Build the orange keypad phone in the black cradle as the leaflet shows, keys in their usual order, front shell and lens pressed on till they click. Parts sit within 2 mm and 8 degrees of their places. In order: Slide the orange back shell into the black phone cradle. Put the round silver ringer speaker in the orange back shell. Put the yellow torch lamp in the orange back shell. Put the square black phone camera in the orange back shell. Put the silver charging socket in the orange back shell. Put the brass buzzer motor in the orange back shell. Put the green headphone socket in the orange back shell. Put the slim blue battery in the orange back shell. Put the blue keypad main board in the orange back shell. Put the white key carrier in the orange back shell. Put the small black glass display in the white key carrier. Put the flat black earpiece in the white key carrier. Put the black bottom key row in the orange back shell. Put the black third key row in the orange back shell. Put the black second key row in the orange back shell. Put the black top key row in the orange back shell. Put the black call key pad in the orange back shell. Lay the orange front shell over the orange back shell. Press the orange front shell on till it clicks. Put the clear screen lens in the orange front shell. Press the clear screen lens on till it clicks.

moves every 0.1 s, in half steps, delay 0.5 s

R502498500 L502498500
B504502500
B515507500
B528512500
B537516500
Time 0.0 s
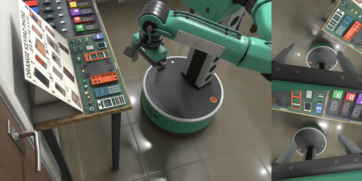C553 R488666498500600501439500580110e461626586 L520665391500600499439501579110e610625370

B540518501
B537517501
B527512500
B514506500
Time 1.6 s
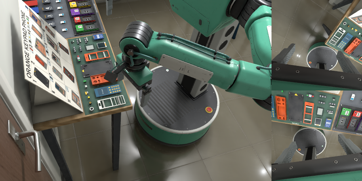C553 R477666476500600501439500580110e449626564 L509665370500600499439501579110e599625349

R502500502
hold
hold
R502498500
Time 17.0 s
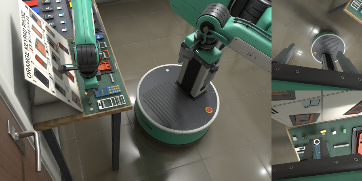C553 R470717405499600501471499596015e458648497 L560665391500600499439500579110e640628348

R491506555
R497510532
R500512512
R499508504
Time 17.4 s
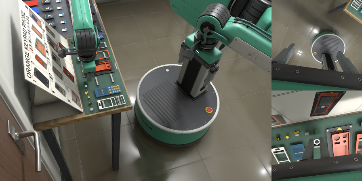C553 R467717424499600501471499596015e451647515 L561665391500600499439500579110e641628348

R500502502
hold
hold
hold
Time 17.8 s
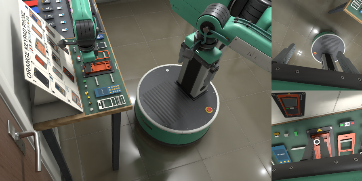C553 R465719436499600501471499596015e448647526 L561665391500600499439500579110e641628348

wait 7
R502500502
hold
hold
R500498500
hold
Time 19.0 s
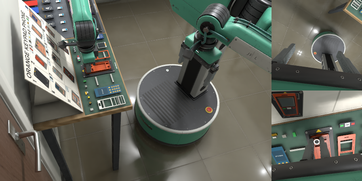C553 R464720436499600501471499596015e448648526 L561665391500600499439500579110e641628348

hold
hold
hold
hold
hold
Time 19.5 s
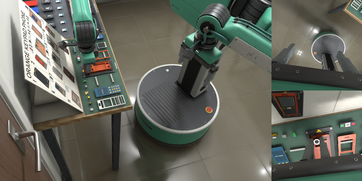C553 R464720436499600501471499596015e448648526 L561665391500600499439500579110e641628348

hold
R504498503
R504498501
R502498502
R499498504
hold
R500498502
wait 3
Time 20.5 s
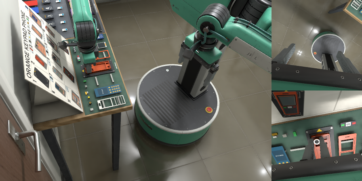C553 R465720436499600501471499596015e448648526 L561665391500600499439500579110e641628348

hold
hold
hold
R502496500
R500498502
hold
R499500504
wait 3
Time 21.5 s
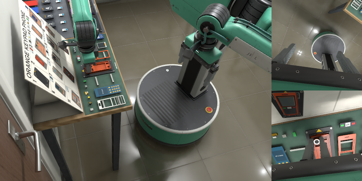C553 R465720436499600501471499596015e448648526 L561665391500600499439500579110e641628348

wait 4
R502498500
hold
R502498502
hold
hold
hold
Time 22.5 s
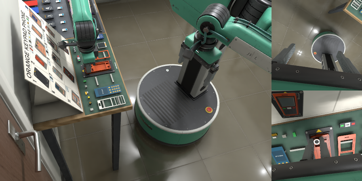C553 R465720436499600501471499596015e448648526 L561665391500600499439500579110e641628348

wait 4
R500498502
R498498502
R500498502
hold
hold
R502500502
hold
hold
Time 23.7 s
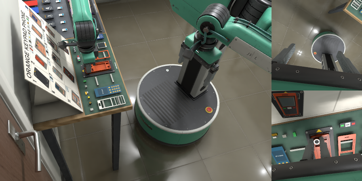C553 R464720436499600501471499596015e448648526 L561665391500600499439500579110e641628348

hold
hold
hold
R502498502500500500505
hold
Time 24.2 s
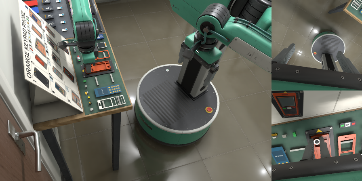C553 R465720436499600501471499596015e448648526 L561665391500600499439500579110e641628348

R500498502
hold
hold
hold
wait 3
